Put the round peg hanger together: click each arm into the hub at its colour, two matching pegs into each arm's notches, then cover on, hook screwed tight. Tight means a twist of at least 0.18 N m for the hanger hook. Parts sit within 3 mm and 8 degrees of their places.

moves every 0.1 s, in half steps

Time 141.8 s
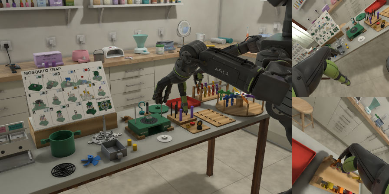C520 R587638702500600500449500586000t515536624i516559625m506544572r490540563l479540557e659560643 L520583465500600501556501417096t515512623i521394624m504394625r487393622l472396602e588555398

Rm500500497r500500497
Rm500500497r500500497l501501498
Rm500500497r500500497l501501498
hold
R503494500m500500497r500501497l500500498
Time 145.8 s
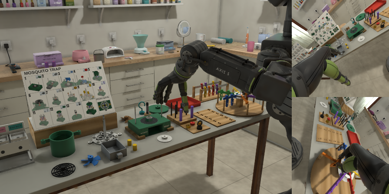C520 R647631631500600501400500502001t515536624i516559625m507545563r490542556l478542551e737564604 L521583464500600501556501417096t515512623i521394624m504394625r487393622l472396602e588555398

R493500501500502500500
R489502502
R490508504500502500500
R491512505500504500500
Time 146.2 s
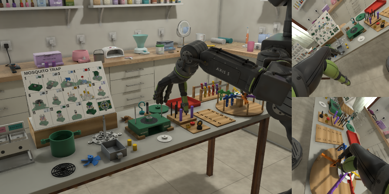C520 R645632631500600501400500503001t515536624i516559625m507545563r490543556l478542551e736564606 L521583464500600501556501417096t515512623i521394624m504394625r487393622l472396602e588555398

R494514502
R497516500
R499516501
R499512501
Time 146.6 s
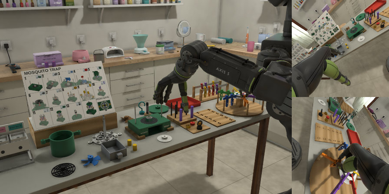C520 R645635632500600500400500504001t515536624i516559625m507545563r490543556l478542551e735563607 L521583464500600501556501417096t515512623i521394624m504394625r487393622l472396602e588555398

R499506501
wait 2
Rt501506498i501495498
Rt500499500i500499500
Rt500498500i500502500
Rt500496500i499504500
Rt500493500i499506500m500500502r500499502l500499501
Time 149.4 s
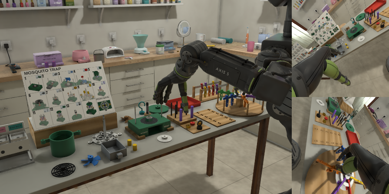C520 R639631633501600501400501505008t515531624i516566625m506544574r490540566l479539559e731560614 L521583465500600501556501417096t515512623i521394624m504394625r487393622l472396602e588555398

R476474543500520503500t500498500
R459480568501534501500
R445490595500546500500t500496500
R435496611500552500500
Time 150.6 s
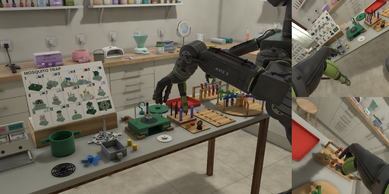C520 R605630690500600500447500585011t515529624i516566625m506544574r490540566l479539559e684552642 L520583465500600501556501417096t515512623i521394624m504394625r487393622l472396602e588555398

R497520511
R501508501500502500500
hold
hold
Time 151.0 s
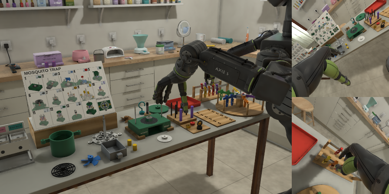C520 R604632691500600500449500586011t515529624i516566625m506544574r490540566l479539559e682553643 L521583465500600501556501417096t515512623i521394624m504394625r487393622l472396602e588555398

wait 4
R504498499
hold
hold
hold
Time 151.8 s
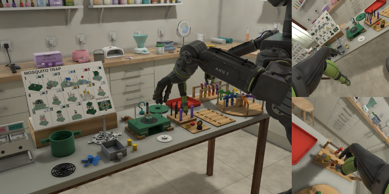C520 R605632691500600500449500586011t515529624i516566625m506544574r490540566l479539559e682553643 L520583465500600501556501417096t515512623i521394624m504394625r487393622l472396602e588555398

R500508500501502501500
R500520500
R500524500500502500500
R499522499500502500500
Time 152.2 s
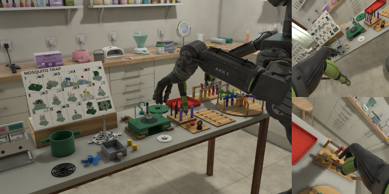C520 R604636691500600500450500587011t515529624i516566625m506544574r490540566l479539559e681554643 L520583465500600501556501417096t515512623i521394624m504394625r487393622l472396602e588555398

R499512499
hold
R503498500
Rt500504500i500496500
hold
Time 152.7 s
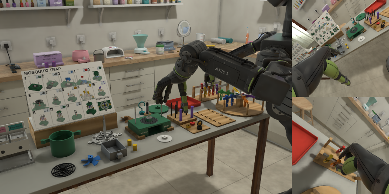C520 R604638691500600500451500587010t515529624i516565625m506544574r490540566l479539559e680555643 L520583465500600501556501417096t515512623i521394624m504394625r487393622l472396602e588555398

Ri500496500
Rt500503500i500496500
Ri500496500
Rt499503500i500496500
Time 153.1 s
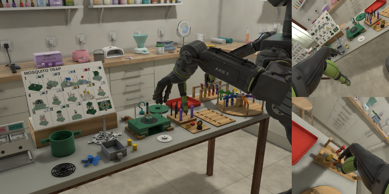C520 R604638691500600500451500587004t515533624i516560625m506544574r490540566l479539559e680555643 L520583465500600501556501417096t515512623i521394624m504394625r487393622l472396602e588555398

Rt500503500i499500500
Rt500500499i500498499
Rt501504499i501493498m500500499r500500499l500500499
Rt501508498i502489497m500500497r500500497l500500497
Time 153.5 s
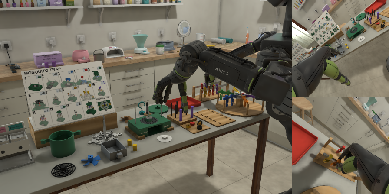C520 R604638691500600500451500587003t515534624i516559625m506544574r490540566l479539559e680555643 L520583465500600501556501417096t515512623i521394624m504394625r487393622l472396602e588555398

Rt501510497i502488496l501500497
Rt501510497m500500497r500500497
Rt501510497m500500497r500500497l501501497
Rm500500497
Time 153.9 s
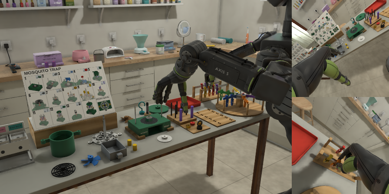C520 R604638691500600500451500587001t515535624i516558625m506544570r490540562l479539556e680555643 L520583465500600501556501417096t515512623i521394624m504394625r487393622l472396602e588555398

Rm500500497r500500497l500500498
R501496499m500500497r500500497l500500498
R501482499
R501464499m500500497r500501498l500501498e507482499 Le501500499
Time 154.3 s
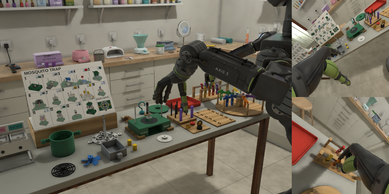C520 R604637691500600500451500587001t515535624i516558625m506544567r490540559l479540553e681555643 L520583465500600501556501417096t515512623i521394624m504394625r487393622l472396602e588555398

R500434497
R500408494m500500497r500501498l500501499
R509406484500494500500
R522418464500484500500
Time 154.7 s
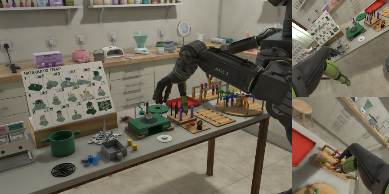C520 R605620690500600501449499586002t515535624i516558625m506545564r490541557l479541552e687550642 L520583465500600501556501417096t515512623i521394624m504394625r487393622l472396602e588555398

R539444433500472500500m500501499r499502499l500501499
R555464408499462499500
R566482393499456499500
R566494388497452500500
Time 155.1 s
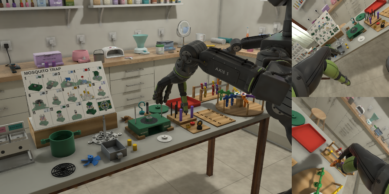C520 R616611672500600501429499570002t515535624i516558625m506545563r490542556l478542551e707553634 L521583465500600501556501417096t515512623i521394624m504394625r487393622l472396602e588555398

R565500386497452500500e594544435
R563500387497454500500 Le501496499
R563500387497454500500
R564502389497452500500e571538418
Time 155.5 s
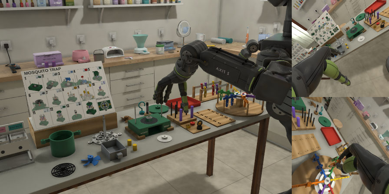C520 R630611648500600501409499542002t515535624i516558625m506545563r490543556l478542551e726562619 L521583465500600501556501417096t515512623i521394624m504394625r487393622l472396602e588555398

R564506389497452500500e566536412
R561512394497454500500e558528411
R553528410499462499500e544518420
R541546432499470499500e532508437
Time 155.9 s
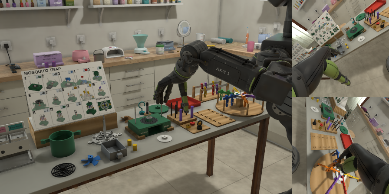C520 R643614626500600502401499511002t515535624i516558625m506545563r490543556l478542551e738568601 L521583464500600501556501417096t515512623i521394624m504394625r487393622l472396602e588555398

R524566460497482500500e516502464
R509576484497492500500e502502490
R503566497
R500544503
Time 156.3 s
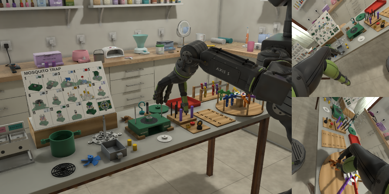C520 R646628620500600501400500502002t515535624i516558625m506545563r490543556l478542551e740568596 L521583464500600501556501417096t515512623i521394624m504394625r487393622l472396602e588555398

R500522503
R500506500
hold
hold
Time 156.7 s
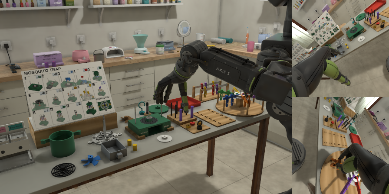C520 R646631620500600500400500503002t515535624i516558625m506545563r490543556l478542551e740568597 L521583464500600501556501417096t515512623i521394624m504394625r487393622l472396602e588555398

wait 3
R497500503
R496500504
hold
hold
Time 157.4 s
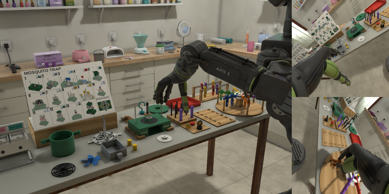C520 R646631620500600500400500503002t515535624i516558625m506545563r490543556l478542551e740568598 L521583464500600501556501417096t515512623i521394624m504394625r487393622l472396602e588555398

hold
R494500502500500497500
R490502504502500496500
R488508505502498496500
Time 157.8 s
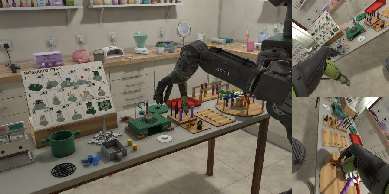C520 R645632620501600501400501503002t515535624i516558625m506545563r490543556l478542551e739568600 L521583464500600501556501417096t515512623i521394624m504394625r487393622l472396602e588555398

R491512505e490490522
R494514502e490486519
R499516501e492486515
R500514503e497486511
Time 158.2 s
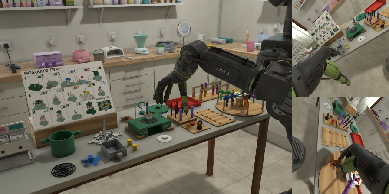C520 R644635621502600501400502502002t515535624i516558625m506545563r490543556l478542551e737565604 L521583464500600501556501417096t515512623i521394624m504394625r487393622l472396602e588555398

R500510500e495488510
hold
R499502501
hold
hold
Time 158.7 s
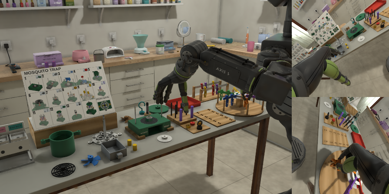C520 R644636621502600501400502502003t515535624i516558625m506545563r490543556l478542551e737564605 L521583464500600501556501417096t515512623i521394624m504394625r487393622l472396602e588555398

Rt501508498i501492498
Rt500503499i500497499
Rt500499500i500501500
Rt500497500i500503500
Rt500495500i500505500
hold
Rt500498500i499503500m500499503r500499502l500499502
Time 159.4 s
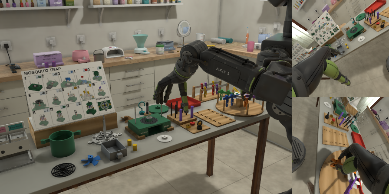C520 R644636621502600501400502502009t515530624i516563625m506545563r490543556l478542551e737564605 L521583464500600501556501417096t515512623i521394624m504394625r487393622l472396602e588555398

Rt500499500i499502500m500499504r500499504l500499503
R499496501m500499507r501497505l501498506
R499484501i500501500m500500504r500499506l500499504e501486501
R496474501m500500502e500478506
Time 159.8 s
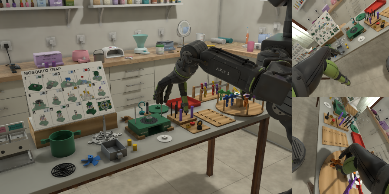C520 R644635621502600501400502502011t515529624i515565625m506544569r490540562l478540556e737563605 L521583464500600501556501417096t515512623i521394624m504394625r487393622l472396602e588555398

R482476500m500500502r500501503l500500502
R467486502500500503500r500500502
R473502506m500500502r500500502l501500502
R487516504m500500502e485492522
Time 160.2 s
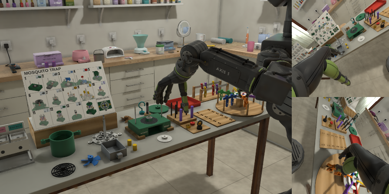C520 R639632621501600501400501502011t515529624i515565625m506544571r490540565l478540558e734561610 L521583464500600501556501417096t515512623i521394624m504394625r487393622l472396602e588555398

R497520503m500500502e491486516
R501524501m500500502l500499501e492490512
R503524503m500500502e495496507
Rt501502501
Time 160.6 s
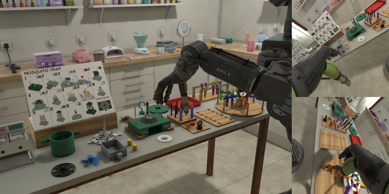C520 R638632621501600502400501502013t514526624i515565625m506544573r490540566l478539559e732559613 L521583464500600501556501417096t515512623i521394624m504394625r487393622l472396602e588555398

R504524504
Rt502503501
R505522503
R505510503t502504501
